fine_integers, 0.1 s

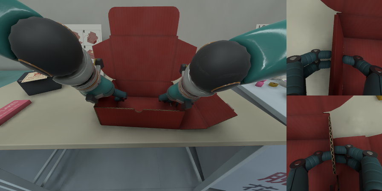R 486 -115 14, 63 -2 -78, -4 -100 0, 0, tips 0 -9 128, 12 6 129, -12 6 131. L 477 119 29, 58 -3 -82, -4 -100 1, 20, tips 0 24 130, 12 -12 127, -12 -13 127. Base. Head 0 35. Camera 196 0 244, 82 0 -57, 0 -100 0
48607,-11526,1383,29491,-579,10447,0,0,-901,12850,1151,596,12857,-1151,638,13059,47707,11866,2868,29728,-615,9462,1968,0,2441,13007,1151,-1215,12662,-1152,-1259,12686,0,0,0,-6,6102

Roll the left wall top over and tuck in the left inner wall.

48325,-11743,707,29497,-618,10288,0,0,264,11995,1151,-193,12472,-1151,-331,12351,47701,11972,2692,29740,-610,9470,109,0,1022,12117,1152,-86,12408,-1152,-77,12400,5,-8,0,-13,6096
